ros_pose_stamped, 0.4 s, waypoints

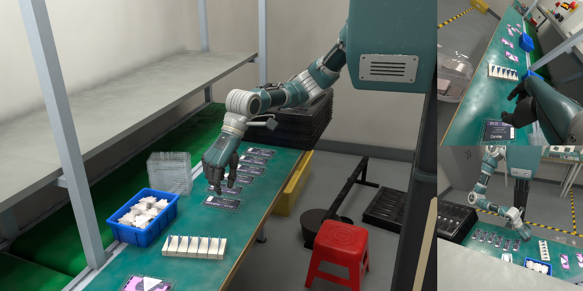R 381 142 88, 2 0 -100, 27 96 0, 16, tips 15 24 125, 15 67 126, 6 43 74, -10 40 66, -21 39 59. Base. Camera 9 900 598, 41 -81 -42, -90 -42 -6
pose: {position: {x: 0.3814, y: 0.1421, z: 0.0880}, orientation: {x: 0.139, y: 0.990, z: 0.001, w: 0.009}}
gripper: {position: 0.0158}
thumb: {thumb_x: 0.0148, thumb_y: 0.0242, thumb_z: 0.1247}
index: {index_x: 0.0150, index_y: 0.0669, index_z: 0.1259}
middle: {middle_x: 0.0064, middle_y: 0.0432, middle_z: 0.0737}
ring: {ring_x: -0.0098, ring_y: 0.0403, ring_z: 0.0659}
little: {little_x: -0.0209, little_y: 0.0393, little_z: 0.0591}
base: {forward: 0.0000, left: 0.0000, turn_left: 0.000}

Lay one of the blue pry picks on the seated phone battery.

pose: {position: {x: 0.3641, y: 0.1897, z: 0.0878}, orientation: {x: 0.326, y: 0.945, z: 0.000, w: 0.006}}
gripper: {position: 0.0089}
thumb: {thumb_x: 0.0154, thumb_y: 0.0296, thumb_z: 0.1241}
index: {index_x: 0.0152, index_y: 0.0627, index_z: 0.1256}
middle: {middle_x: 0.0063, middle_y: 0.0435, middle_z: 0.0734}
ring: {ring_x: -0.0098, ring_y: 0.0403, ring_z: 0.0668}
little: {little_x: -0.0210, little_y: 0.0394, little_z: 0.0589}
